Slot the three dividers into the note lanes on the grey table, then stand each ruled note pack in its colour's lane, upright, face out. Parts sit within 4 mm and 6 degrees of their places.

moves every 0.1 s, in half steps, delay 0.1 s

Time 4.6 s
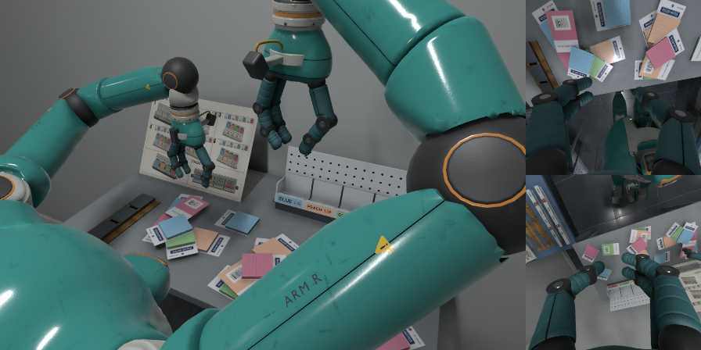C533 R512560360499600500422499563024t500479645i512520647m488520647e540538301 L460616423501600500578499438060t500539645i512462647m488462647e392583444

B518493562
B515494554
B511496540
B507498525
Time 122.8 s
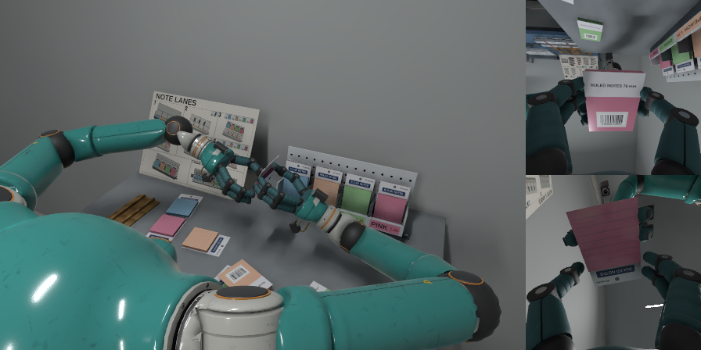C533 R505615418420456540462487408083t500449646i512549647m488549647e572612330 L497624421580544460544501590073t500547645i512457647m488457647e376607438

hold
R499500502
hold
hold
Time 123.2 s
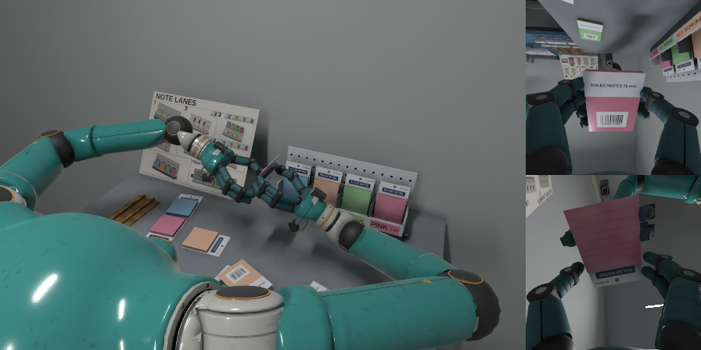C533 R505615419420456540462487408083t500449646i512550647m488549647e572612330 L497624421580544460544501590073t500547645i512457647m488457647e376607438

Rt500505500i500496500m500497500
Rt500512500i500488500m500489500
Ri500488500m500489500
Rt500497500i500488500m500502500
Rt500499500i500498500m500503500
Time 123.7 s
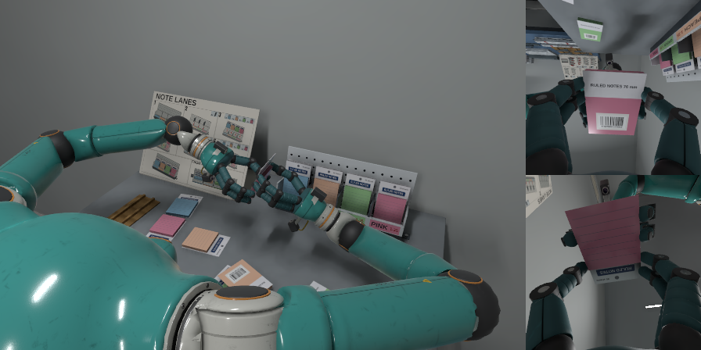C533 R505615419420456540462487408071t500455646i512544647m488542647e572612330 L497624421580544460544501590071t500545645i512457647m488457647e376607438

Rt500505500i500496500m500500499
Rt500512499i500495499m500492499
Rt500510499
Rt500512499i500488499m500491500
